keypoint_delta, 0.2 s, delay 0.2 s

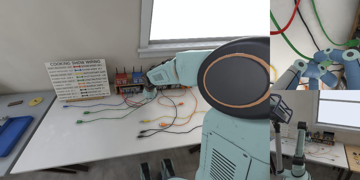R 105 523 433, 10 96 25, 42 -27 87, 14, tips 0 28 102, 8 1 131, -8 1 131. Base. Head -8 45. Camera 596, 0 71 71, 100 0 0

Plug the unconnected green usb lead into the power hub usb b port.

R533512530495493528473498506t500500500i490499493m509499494 E500500
